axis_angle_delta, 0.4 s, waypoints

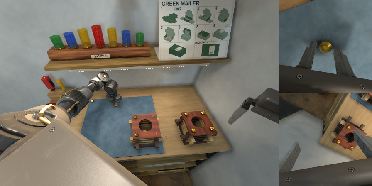R 404 -156 468, 0 0 -100, 19 98 0, 110. L 517 515 33, 7 4 -100, 12 -99 -3, 36. Base. Head 32 46. Camera 119 43 765, 59 37 -72, 53 -85 0

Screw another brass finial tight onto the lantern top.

right position: 0.0 0.0 0.0
left position: 0.1 0.1 -1.0; rotation: -0.43 0.90 0.05 4.8
base: 0.0 0.0 0.0
